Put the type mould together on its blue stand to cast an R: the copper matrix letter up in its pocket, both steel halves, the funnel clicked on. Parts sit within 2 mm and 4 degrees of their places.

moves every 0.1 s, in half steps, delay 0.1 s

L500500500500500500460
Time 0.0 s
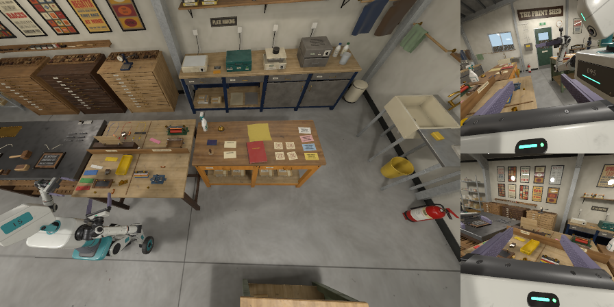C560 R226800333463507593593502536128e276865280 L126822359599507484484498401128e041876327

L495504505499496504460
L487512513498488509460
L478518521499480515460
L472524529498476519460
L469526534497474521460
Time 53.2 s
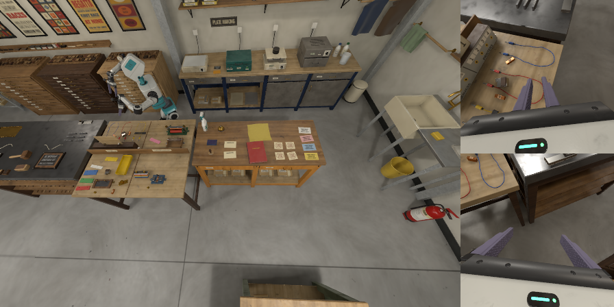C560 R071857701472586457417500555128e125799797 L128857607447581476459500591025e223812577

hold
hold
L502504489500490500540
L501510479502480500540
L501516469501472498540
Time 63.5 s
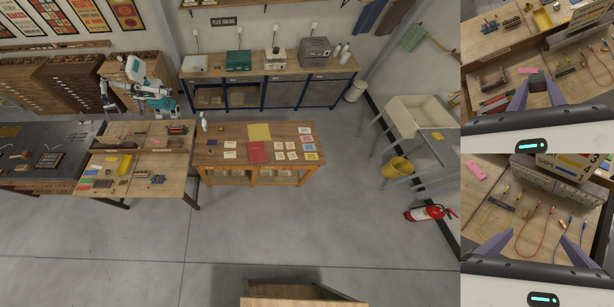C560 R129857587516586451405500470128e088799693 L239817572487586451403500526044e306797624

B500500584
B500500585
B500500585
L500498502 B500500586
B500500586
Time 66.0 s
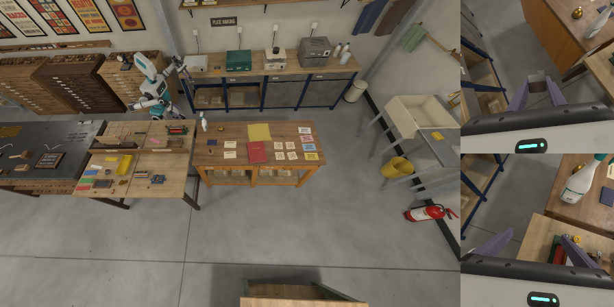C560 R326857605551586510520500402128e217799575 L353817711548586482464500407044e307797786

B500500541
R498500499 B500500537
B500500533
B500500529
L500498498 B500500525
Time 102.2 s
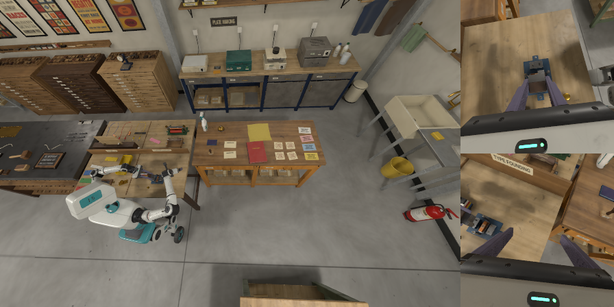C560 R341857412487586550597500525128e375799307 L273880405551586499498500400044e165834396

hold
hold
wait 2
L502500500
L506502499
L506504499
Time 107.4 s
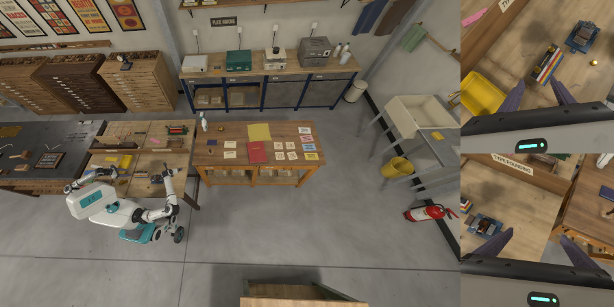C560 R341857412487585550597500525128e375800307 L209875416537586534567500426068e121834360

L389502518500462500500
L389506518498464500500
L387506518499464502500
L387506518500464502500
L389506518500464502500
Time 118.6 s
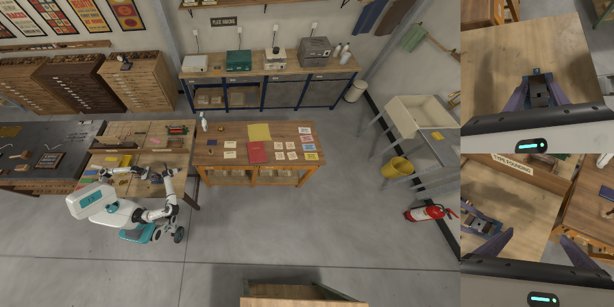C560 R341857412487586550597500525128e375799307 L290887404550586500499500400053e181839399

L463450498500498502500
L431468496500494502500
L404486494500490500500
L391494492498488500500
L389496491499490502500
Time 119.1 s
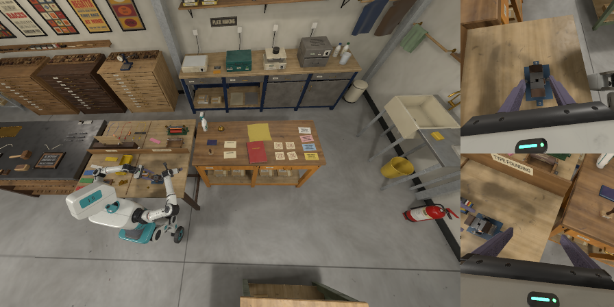C560 R341857411487585550597500525128e375799307 L275876403550587502503500400064e168834397

L390496493499490502500
L390498493499490502500
L389500491499490502500
L390502493499490502500e409498425
L390504493499490502500e413494416
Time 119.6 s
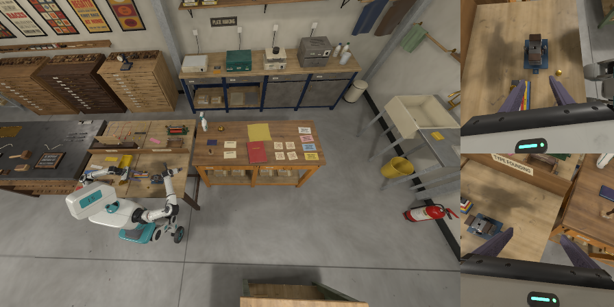C560 R341857412487585550597500525128e375799307 L245875401549587507514500401064e140835383

L390504493499490502500
L390506493499490502500
L391510491499490502500
L391510491499490502500
L391510492499488502500
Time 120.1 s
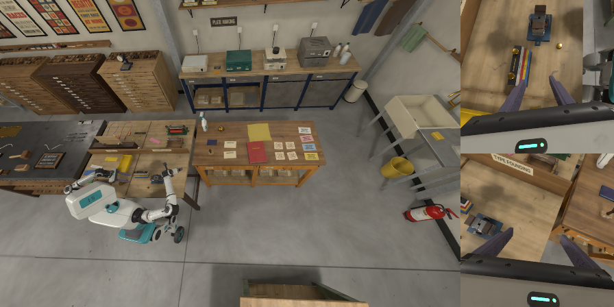C560 R341857412487586550597500525128e375799307 L214876399547587511523500403064e119835356

L394510494499488502500
L402510494500490502500
L423508495500494502500
L446504496499496502500
L473504498
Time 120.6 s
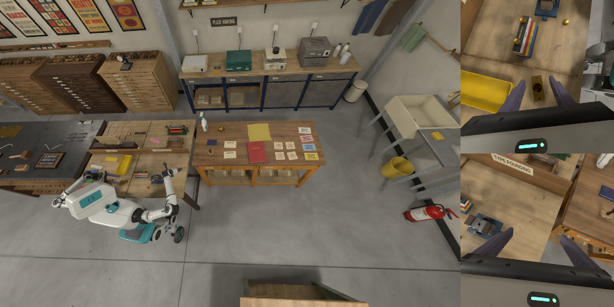C560 R341857411487585550597500525128e375799307 L188879397545588516532500405064e111833329

hold
hold
L502504501
L507524503
L511548504
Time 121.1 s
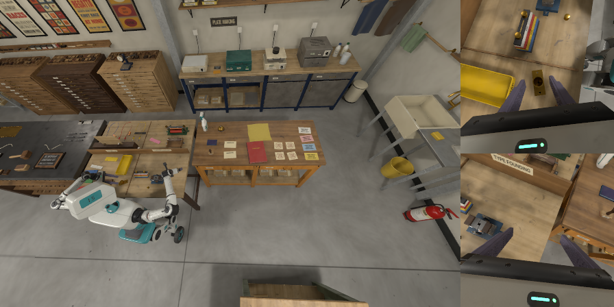C560 R341857411487586550597500525128e375799307 L184880397544588515533500406064e111833327

L513558503501498498500
L513558503
L507546503
L502534501
L500518500
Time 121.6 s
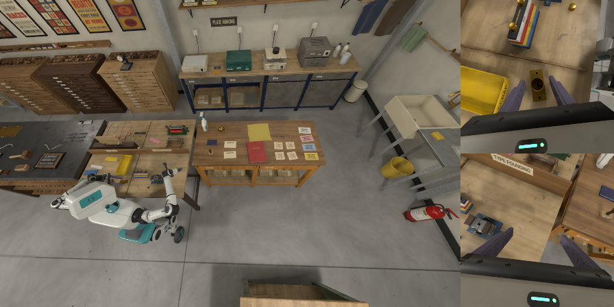C560 R341857411487586550597500525128e375799307 L187894398545588516534500406064e111832327

hold
hold
L500498502500500500462
hold
L500500500
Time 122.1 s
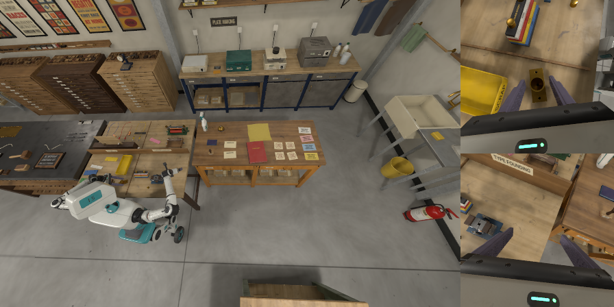C560 R341857411487586550597500525128e375799307 L187896398545588516534500406064e111832327

hold
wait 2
L498496500
L498478500e498508499
L498452500
L498430499
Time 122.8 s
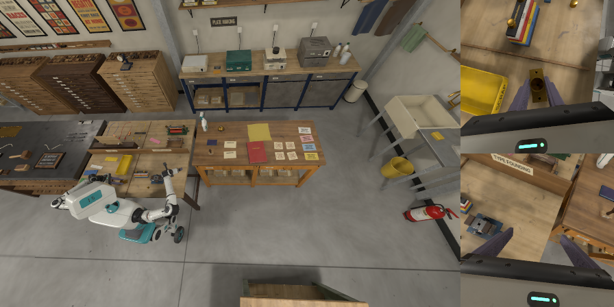C560 R341857412487586550597500525128e375799307 L187894398545588516534500406037e111833327

L496418499
L496426499
L498444499
L500470498
hold
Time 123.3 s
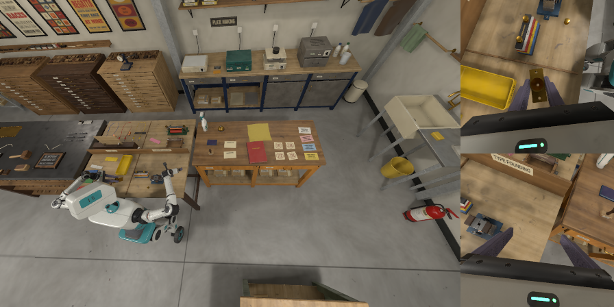C560 R341857412487586550597500525128e375799307 L186876398545588516534500406037e111833328

hold
hold
L526490504500490500500
L555480508500480500500
L578478509500472502500
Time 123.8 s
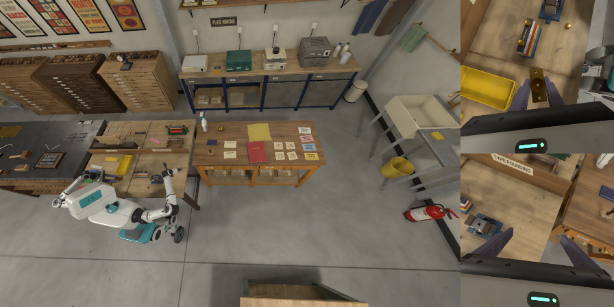C560 R341857411487586550597500525128e375799307 L190874398544588518539500408037e111833330

L593480509502468500500
L601486511501464498500
L603490511500462498500e557494630
L603494511500462498500e575488635
L601496509500462498500e596480630
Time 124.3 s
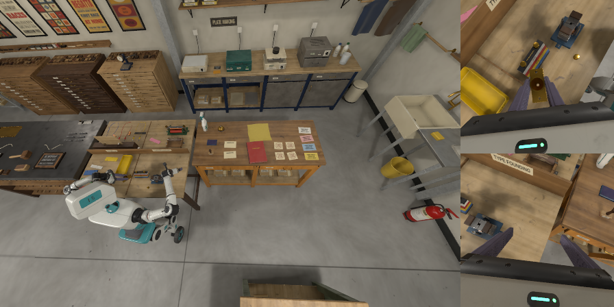C560 R341857412487586550597500525128e375799307 L216870401535588532566501425037e120833359

L600498507500464498500e612476620
L601498509500464498500e627474606
L603498509500462498500e638468589
L602498507500462498500
L602498507501464498500
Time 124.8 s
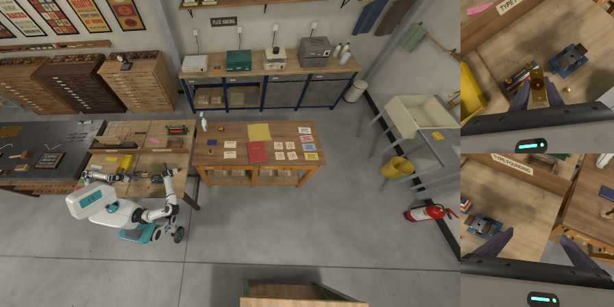C560 R341857412487586550597500525128e375799307 L244870404522588542588500452037e153826390

L600500507501464498500
L600502505500464498500e639466513
L600506505500464498500e633458496
L594512505501466498500e622474488
L583520503501470498500e607498485
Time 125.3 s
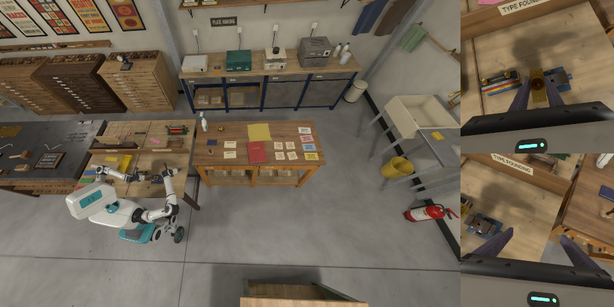C560 R341857411487586550597500525128e375799307 L271871406506588547599501486037e192818397

L554528504500480498500e570512490
L525534502500492498500e528518498
L506524499e506512501
hold
L498498500
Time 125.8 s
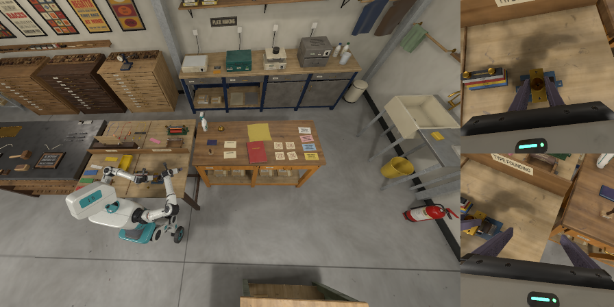C560 R341857412487586550597500525128e375799307 L281878406501588548600500498037e208819395

hold
hold
hold
L500500498
L500504498500498500500
L500508498
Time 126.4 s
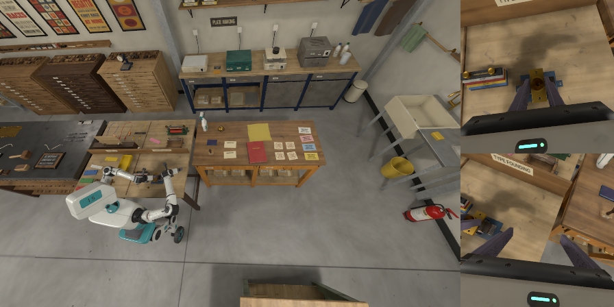C560 R341857412487586550597500525128e375799307 L281878406501588548600500498037e208820395

L500510498
L500510500
L500510500
L500510498
L500510498
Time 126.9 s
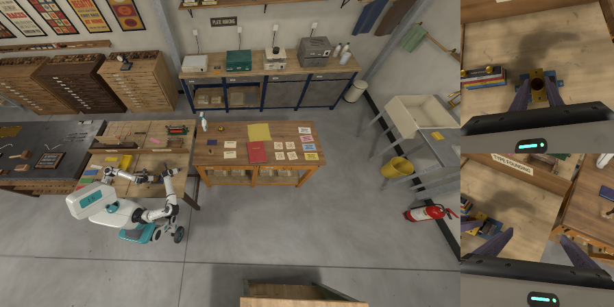C560 R341857412487586550597500525128e375799307 L281882406501588548600500499037e208821396

L500510500
L500510500
L500516500
L500520500
L500524500
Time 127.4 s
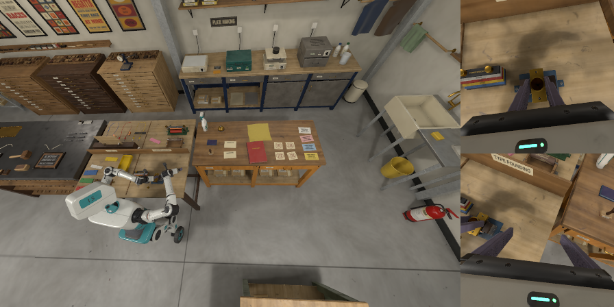C560 R341857411487585550597500525128e375799307 L281882406501587549600499499037e208822396

L500530500
L500534500
L500538498
L500542498
L500542498
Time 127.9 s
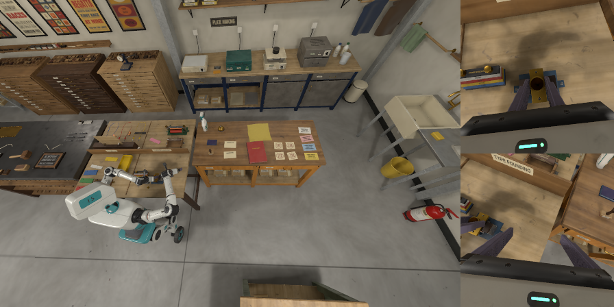C560 R341857411487585550597500525128e375799307 L281883407501587550600500499038e209822396

L500500502498500500500
L502502500496500501500
hold
hold
hold
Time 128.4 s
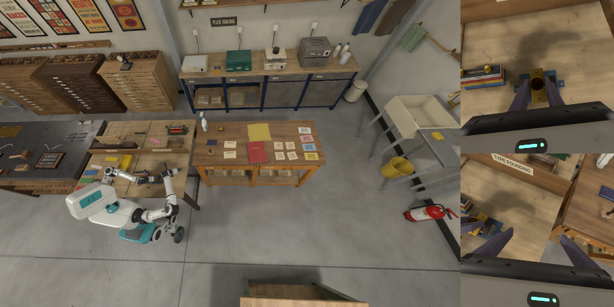C560 R341857411487585550597500525128e375799307 L281883407500587550600500499037e209822396

hold
L501496498496502501500
L501492498
R500502500 L501490498
hold
L501490498500500500500
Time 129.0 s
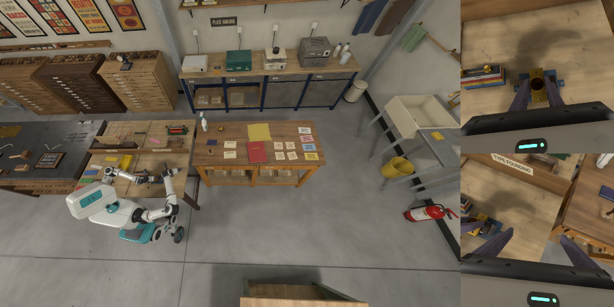C560 R341857412487586550597500525128e375799307 L281883406500588548600500499037e208822396

hold
hold
L500498498
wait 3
L500498500
hold
hold
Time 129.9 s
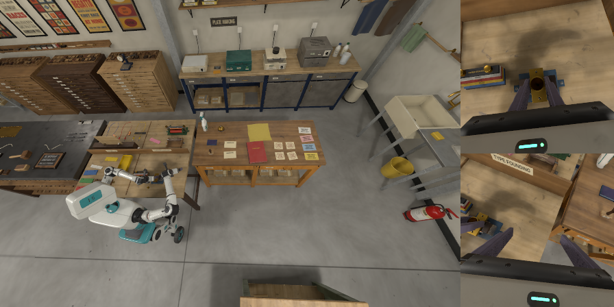C560 R341857412487586550597500525128e375799307 L281883406500588548600500499037e208822396

hold
L500500500500500500510
hold
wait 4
L500494498
L500472498
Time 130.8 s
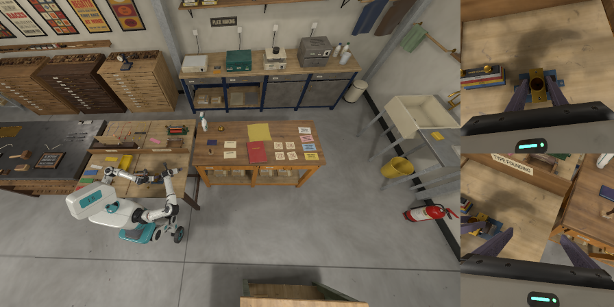C560 R341857412487586550597500525128e375799307 L281883406500588548600500499047e208822396

L501450496
L501440496e500458490
L501436494e498442484
L501428485e499432478
L499422480e498428474
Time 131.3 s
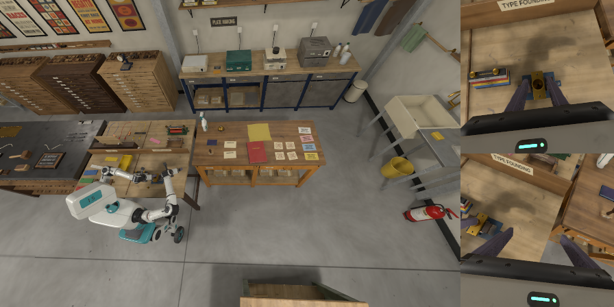C560 R341857412487586550597500525128e375799307 L281871405500588548600500499047e208813393

L499420478e499430469
L499424478e498434466
L500440482e499452471
L501460487
L501482496
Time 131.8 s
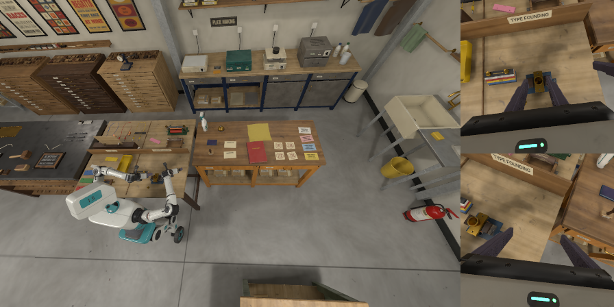C560 R341857411487586550597500525128e375799307 L281850400500588548600500499047e207796385

L500496500
L500500500
hold
hold
hold
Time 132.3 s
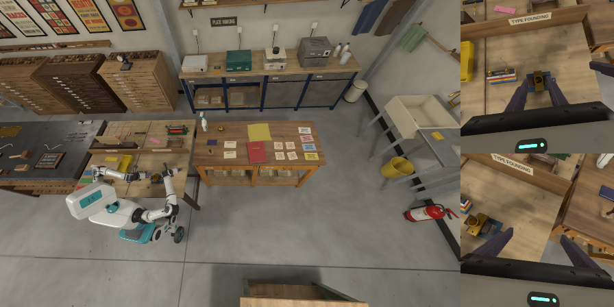C560 R341857412487586550597500525128e375799307 L281848399500588547600500499047e208794385

hold
hold
hold
hold
hold
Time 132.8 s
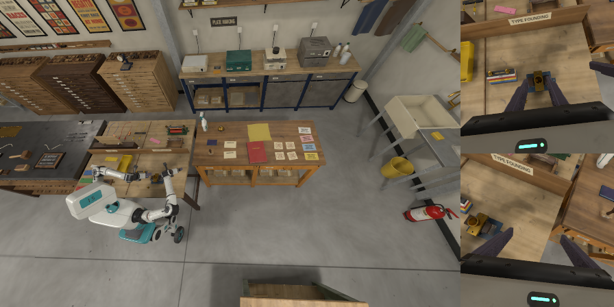C560 R341857412487586550597500525128e375799307 L281848399500588548600500499047e208794385

done
